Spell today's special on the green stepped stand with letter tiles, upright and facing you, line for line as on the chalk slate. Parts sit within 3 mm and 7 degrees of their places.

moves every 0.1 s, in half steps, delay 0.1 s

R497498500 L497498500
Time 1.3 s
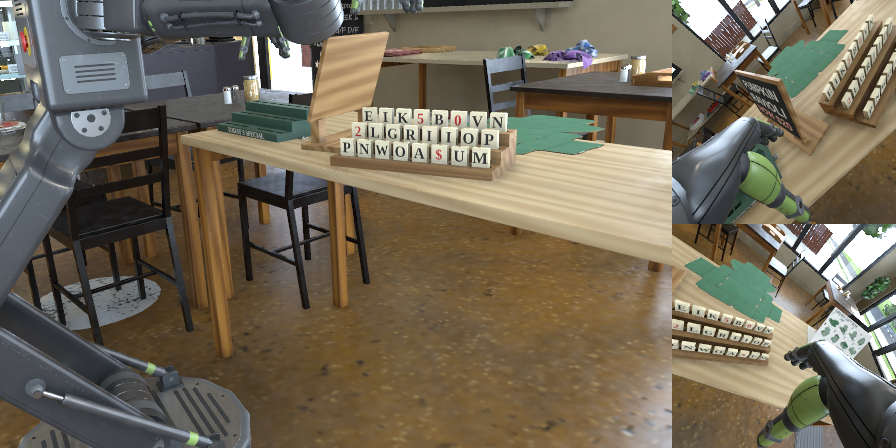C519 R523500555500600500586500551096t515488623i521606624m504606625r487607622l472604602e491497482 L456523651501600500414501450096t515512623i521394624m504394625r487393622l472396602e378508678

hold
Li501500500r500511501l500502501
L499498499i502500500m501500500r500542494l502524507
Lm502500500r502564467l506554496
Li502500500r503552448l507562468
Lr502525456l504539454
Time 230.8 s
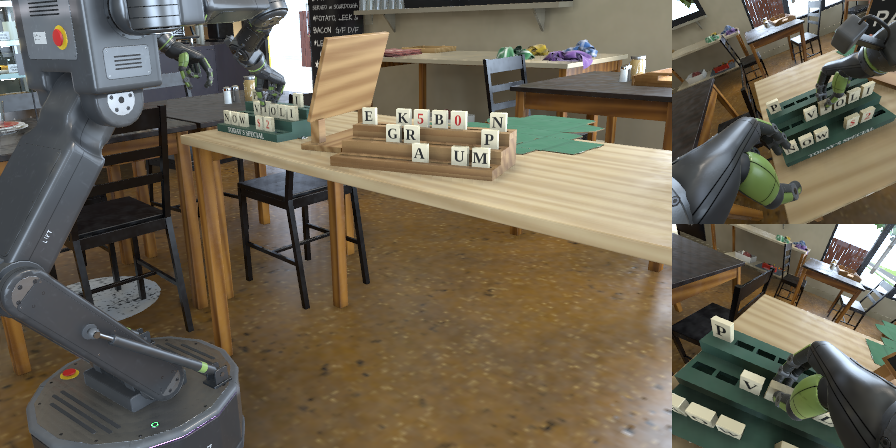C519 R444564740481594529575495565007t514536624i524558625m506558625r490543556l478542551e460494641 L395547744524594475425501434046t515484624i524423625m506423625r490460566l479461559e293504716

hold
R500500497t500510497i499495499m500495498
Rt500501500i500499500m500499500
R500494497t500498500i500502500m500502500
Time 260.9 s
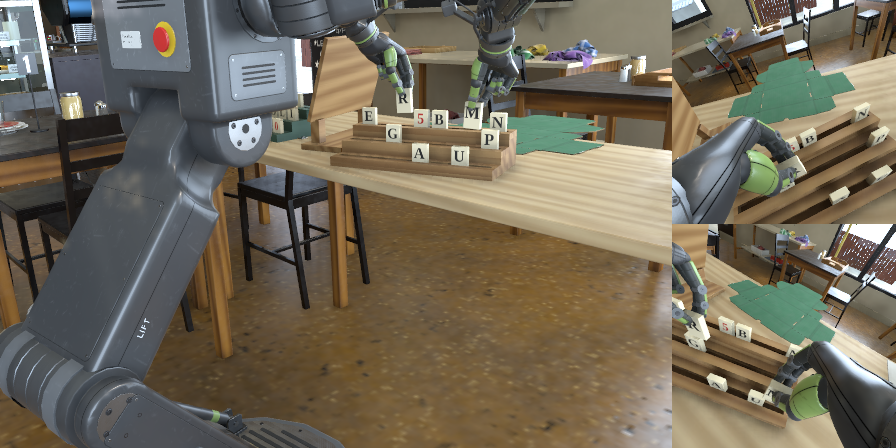C519 R568546580471594519555500583007t515536624i523558626m506557626r490540559l479540554e569480476 L535542615529594481445500417007t516465624i524443625m507443625r490460559l479461554e434511617

R398468502499516499500 L421486492499516499500
R395476502500516500500 L421488492497516500500
R394482503500516500500r499501499l500501499 L422490493499516501500r499499499l500499499
R394486503500516500500 L422494493499516501500e422490507
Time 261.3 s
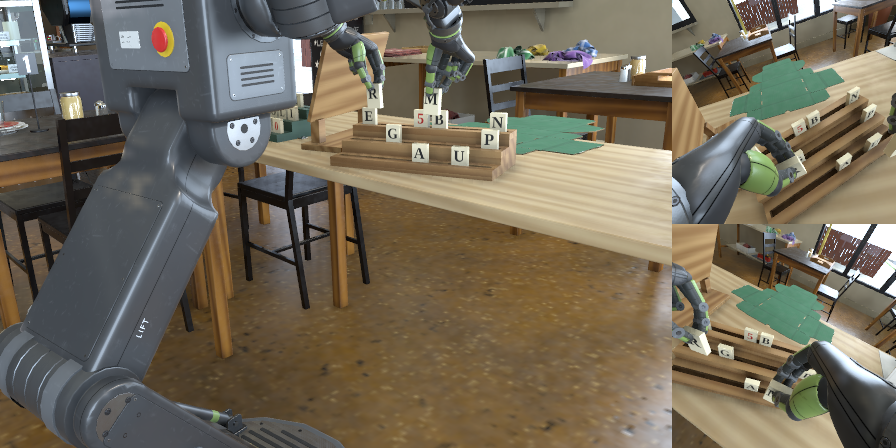C519 R546540580474594522565500576007t515536624i524558626m506557626r491541558l479540552e567473480 L518539613527594478435501424007t516465624i524443625m507443625r490459557l479460552e418511621

R392490502499516501500 L421496492499514501500
R395494502499516501500t501517494m500489494r500501499l500501499 L422496493500514500500m498511495r500499499l500499499
R407496500500514500500 L430498492500514500500
R425498499500510500500 L445496494500512500500
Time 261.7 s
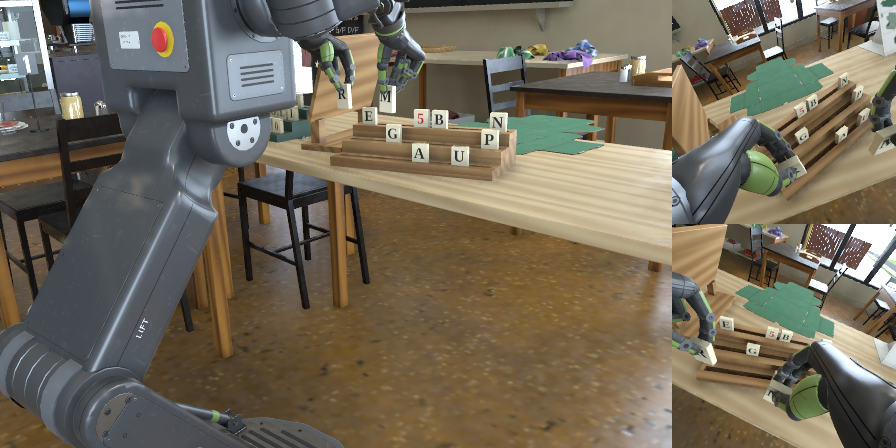C519 R523538581477594525573500568007t515535624i524558626m506557625r490542556l478542551e564470493 L501539612524594476427501432007t516465624i524443625m507443626r490458556l478459551e400509621

R458498499501506501500 L470498495
hold
R501498499499500501500 L502498496
R503498497
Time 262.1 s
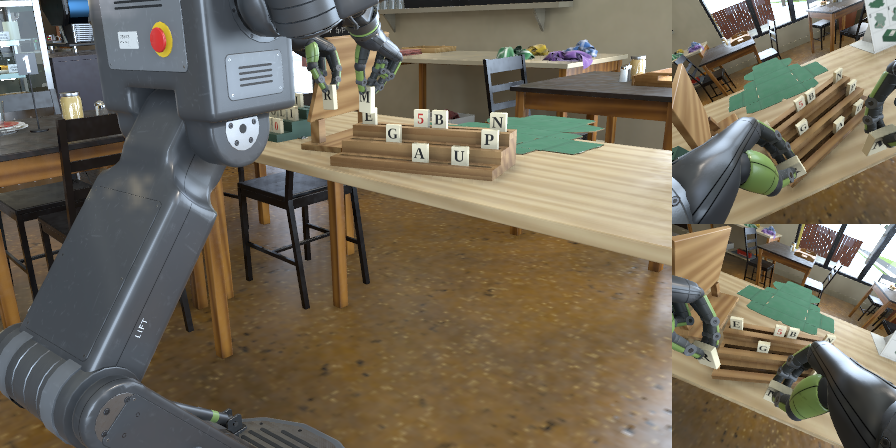C519 R515538581478594526576500565007t515535624i524557626m506557625r490542556l478542551e560469502 L495539611523594475424501435007t516465624i524443625m506443625r490457556l478458551e392508620

hold
hold
hold
hold
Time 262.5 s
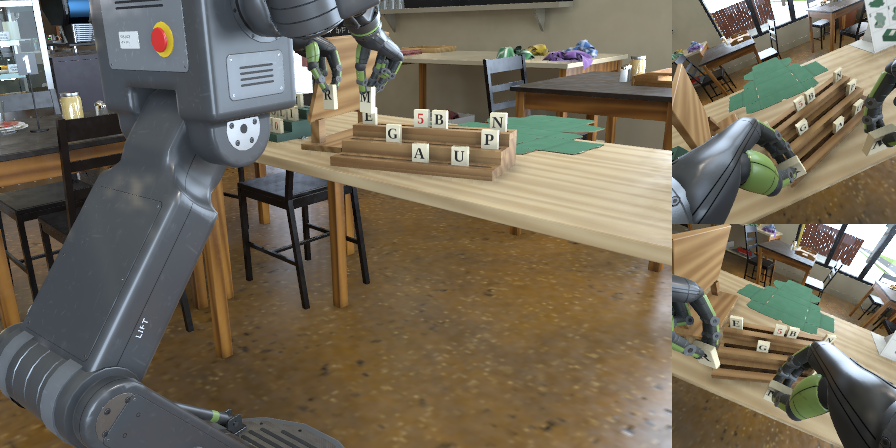C519 R515538581478594525576500565007t515535624i524557626m506557625r490542556l478542551e560469502 L495538611523594475424501435007t516465624i524443625m506443625r490457556l478458551e392508620

R503500497
hold
R500498497
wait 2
Lt500482493i498508497m499511494 B500501500
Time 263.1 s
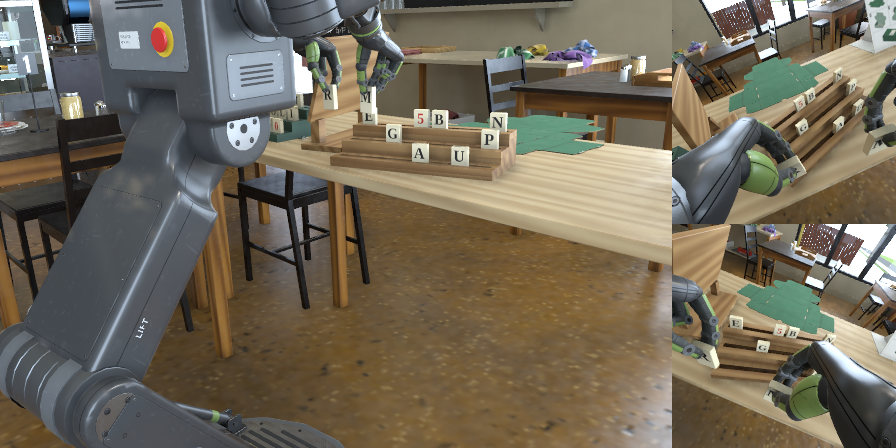C519 R516538581478594525576501565007t515535624i524557626m506557625r490542556l478542551e560469502 L495538611523594475424501434007t516465624i524443625m506443625r490457556l478458551e392508620

B501505500
B503512500
B505518500
Rt500516494r500501500 B506524501
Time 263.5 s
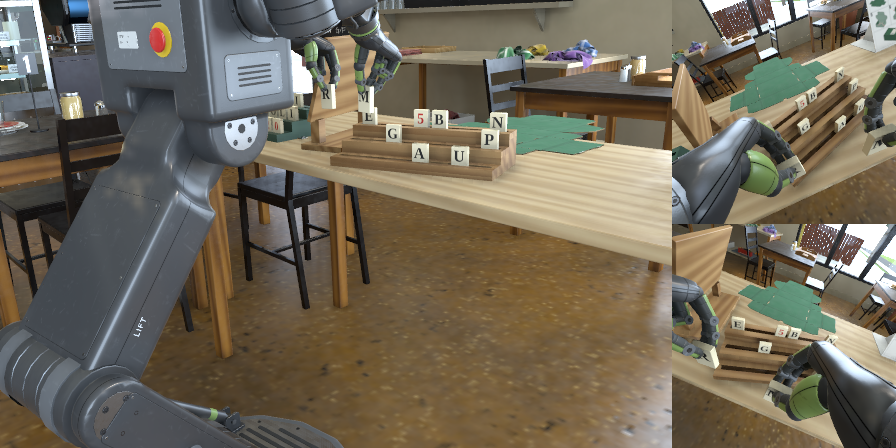C519 R514538583477594526576500565007t515535624i524557626m506557625r490542556l478542551e559469504 L494538613522594475424501435007t515465624i523443625m506444625r490457556l478458551e390508622

B507529501
B509535501
B510540500
B511544500
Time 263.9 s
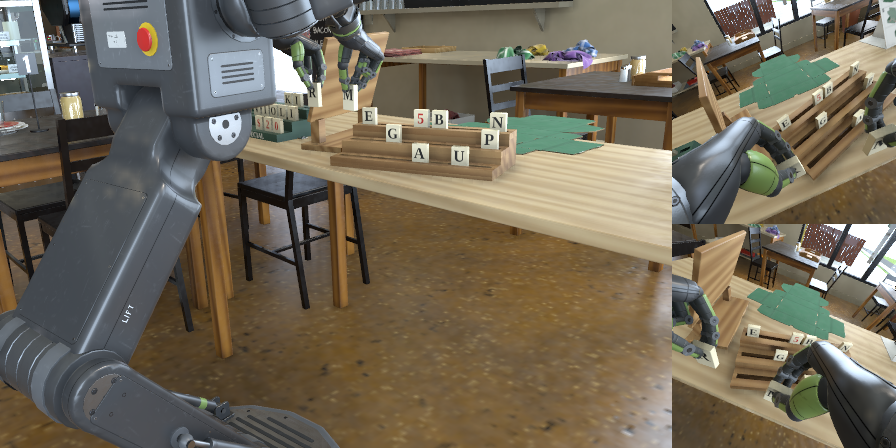C519 R505538596477594525576501566007t515535624i524557625m506556625r490543556l478542551e551469515 L485538625523594475425501434007t515465624i523443625m506444625r490457556l478458551e383508632

B512548501
B513552501
Lt499482494 B514555501
B515558501
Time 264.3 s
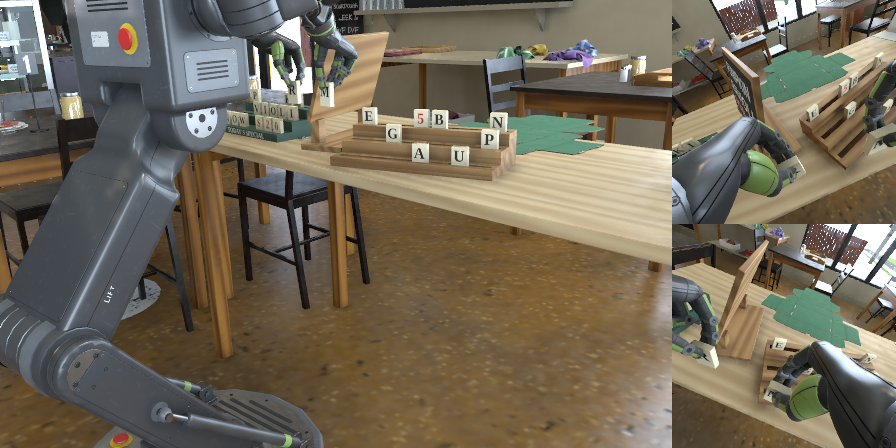C519 R492538614477594525575501566007t515535624i524557625m506556625r490543556l478542551e539469533 L472538643523594475425500434007t515465624i523443625m506444625r490457556l478458551e370508650

B516561501
B516563501
B516563501
B516564501
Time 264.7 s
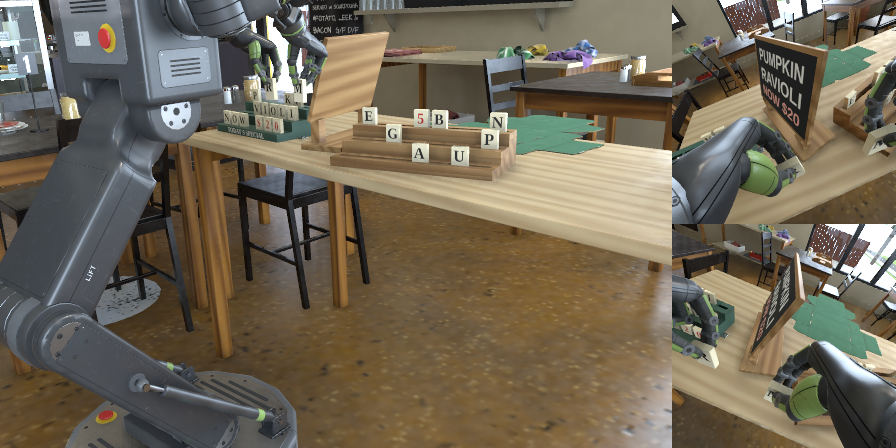C519 R476538637477594525575501566007t515535624i524557625m506556625r490543556l478542551e523469555 L455539667523594475425500434007t515465624i523443625m506444625r490457556l478458551e354508672

B516564501
B516564502
B515563502
B515561501
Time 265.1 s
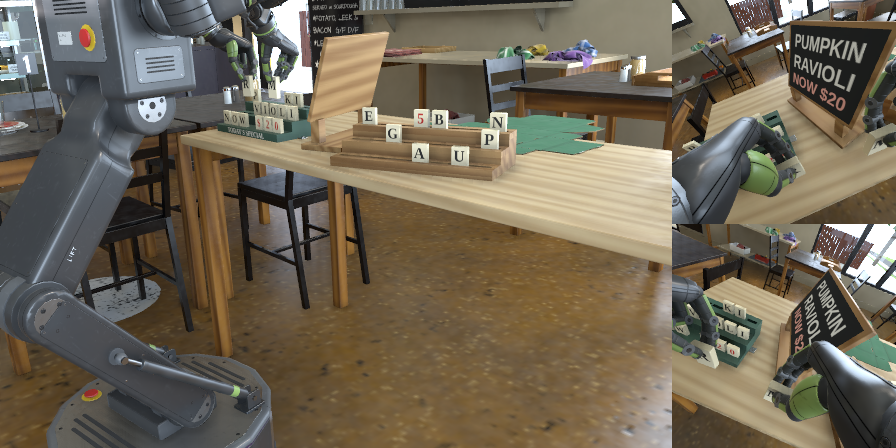C519 R458538661477594525575501566007t515535624i524557625m506556625r490543556l478542551e506469579 L437538690523594475425501434007t515465624i523443625m506444625r490457556l478458551e336508696

B515559501
B515556501
B513553501
B512549500
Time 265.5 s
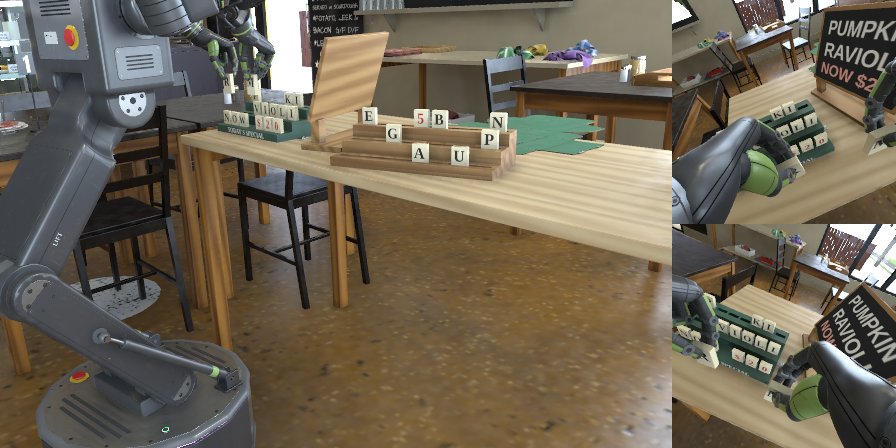C519 R442538683477594525575501566007t515535624i524557625m506556625r490543556l478542551e490469601 L421539712523594475425501433007t515465624i523443625m506444625r490457556l478458551e320508717

B511545501
B511541501
B509536501
B508530500
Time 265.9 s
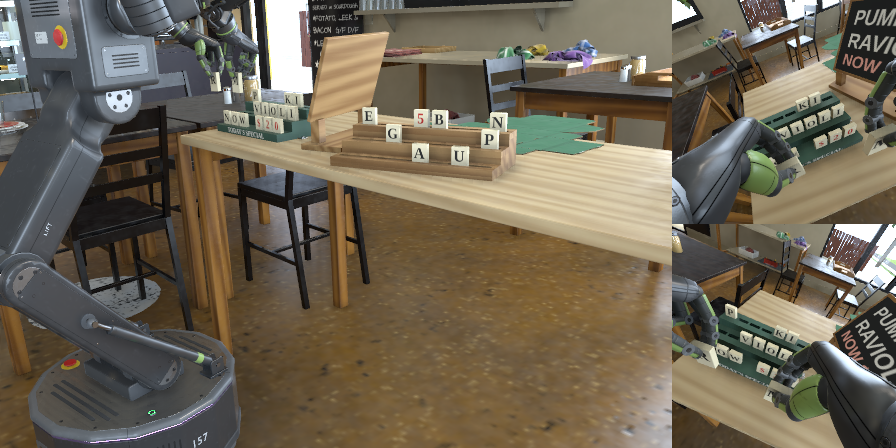C519 R430538699477594525575500567007t515535624i524557625m506556625r490543556l478542551e478469618 L409538728523594475426501433007t515465624i523443625m506444625r490457556l478458551e307508734

B506525500
B505519500
Ri499493497m499488494 B503513500
B502507500
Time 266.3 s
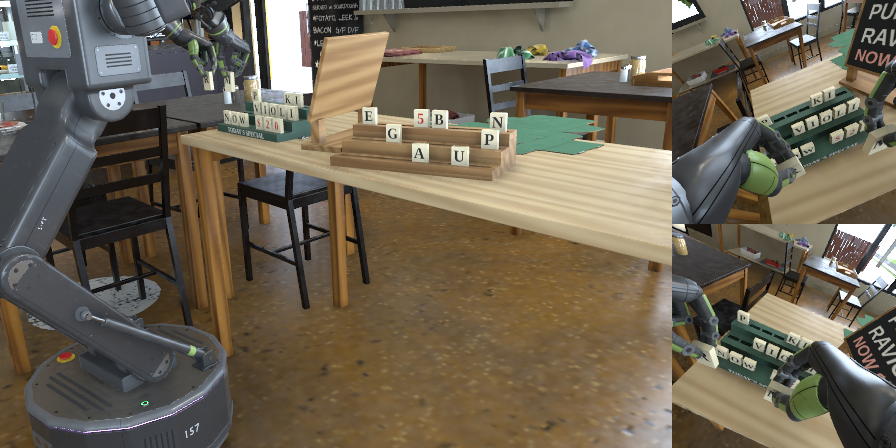C519 R424538707477594525575501567007t515535624i524557625m506556625r490543556l478542551e471469628 L403539737523594475426501433007t515465624i523443625m506444625r490457556l478458551e300508743

hold
R502498496
hold
hold
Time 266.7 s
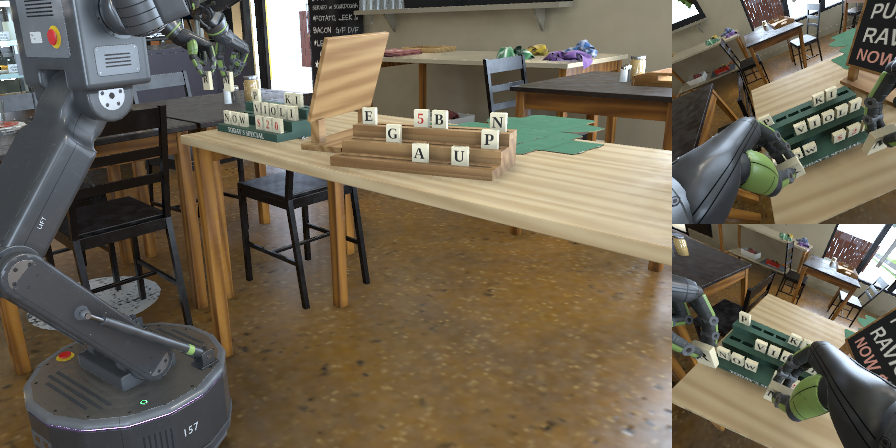C519 R424538708477594525575501567007t515535624i524557625m507556625r490543556l478542551e470469629 L403538737523594475426501433007t515465624i523443625m506444625r490457556l478458551e299508745

hold
Lt499482494m500512494
hold
hold
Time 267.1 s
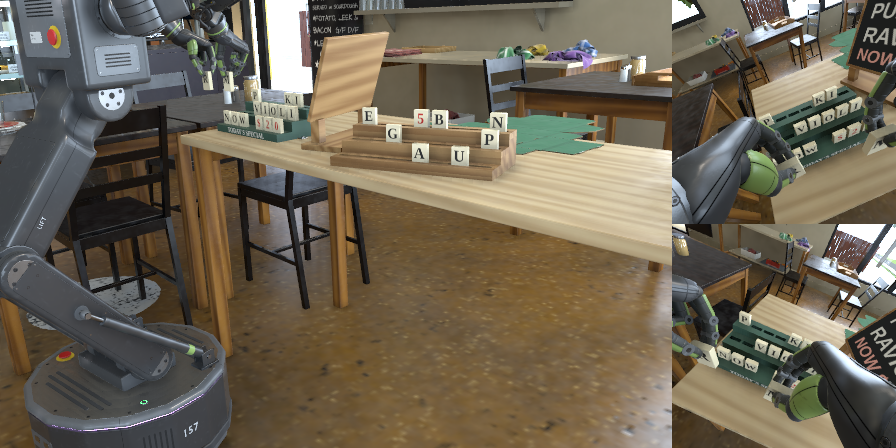C519 R423538708477594525575501567007t515535624i524557625m507556625r490543556l478542551e469469630 L402539737523594475426501433007t515465625i523443625m507444625r490457556l478458551e299508745

R512498519 L510498510
R523498542 L522498526501500501500i499506498m498511494
R533498565500498500500 L531498539501502501500
R540498578 L537500548501502501500
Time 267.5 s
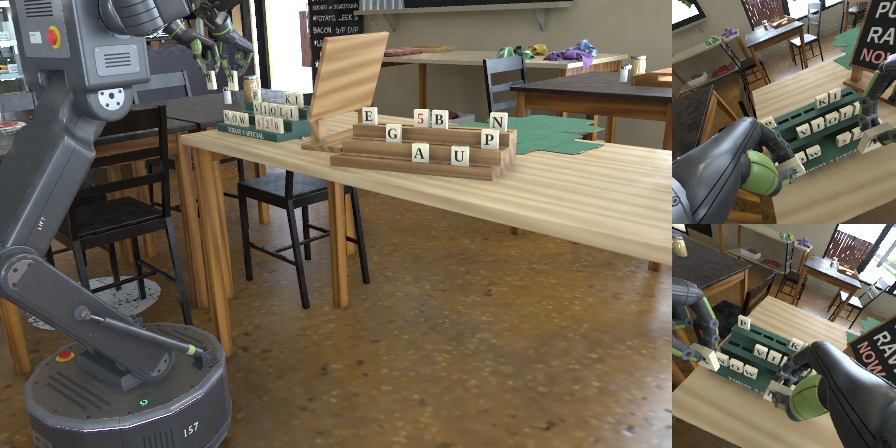C519 R426538715477594525574501567007t515535624i524557625m506556625r490543556l478542551e469469631 L406538741522594475425500433007t514466625i523444625m507444625r490457556l478458551e301508745

R541500582501498501500 L538502549503502503500
R541500582 L539504548
R541498582e479512542 L538506549
R540500581501498499500e476514544 L537508548501502501500
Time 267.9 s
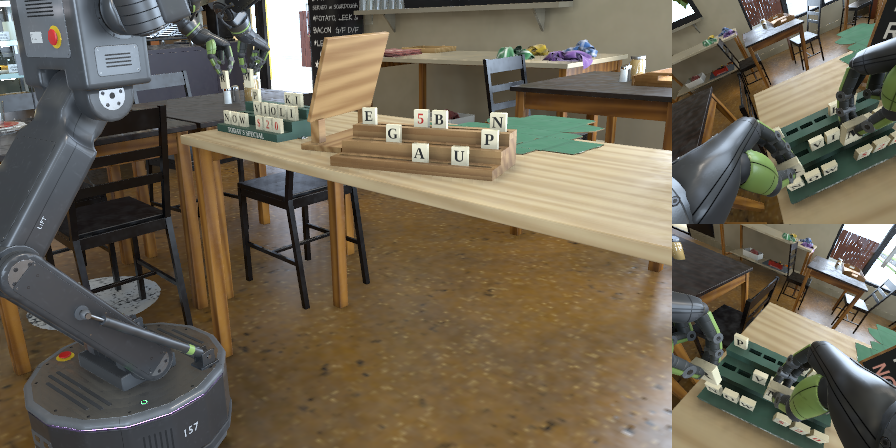C519 R436539733476594524573501568007t515535624i524557625m506556625r490543556l478542551e466473638 L414540753521595476425499434007t514466625i523443625m507444625r490457556l478458551e310509746

R541502582e473522547 L535514546503502503500
R541506579501498501500 L535522544
R537512572 L526530533503500503500
R531522559 L516538520
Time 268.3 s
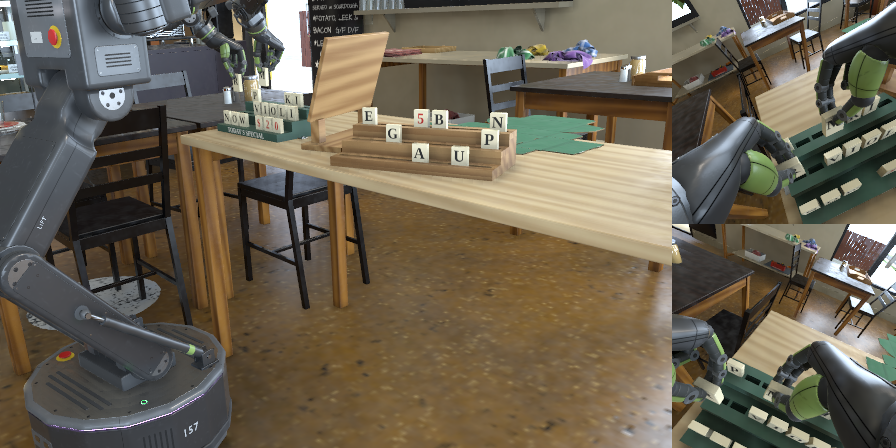C519 R445540752475594524572502569007t515535624i524557625m506556625r490543556l478542551e461477648 L422544764519595476424499435007t514466625i523443625m507444625r490457556l478458551e319510746

R516538532 L508548509503500500500
R504550507 L501554499
R500546497501500499500 L499546496e502516496
R500534497 L500534497
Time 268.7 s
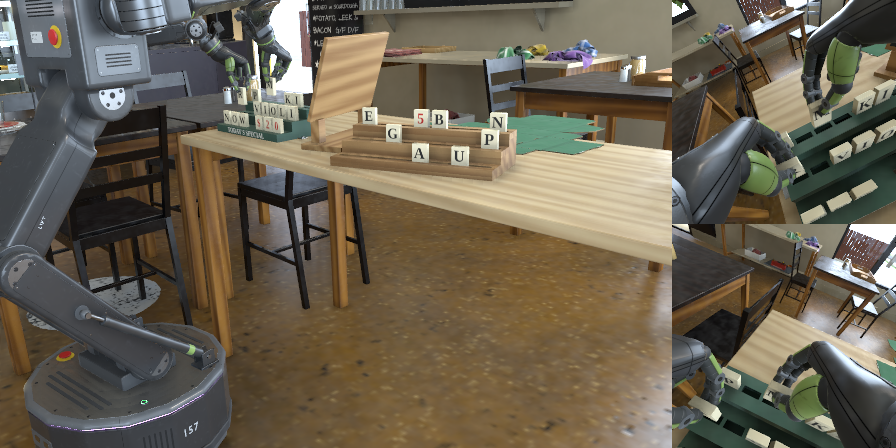C519 R448550758475594524572501569007t515535624i524557625m506556625r490543556l478542551e457485655 L423555766518596477424499435007t514466625i523443625m507444625r490457556l478458551e322514745

R500518497 L500516497
L500504497
L500496497t501482493m499512493
hold
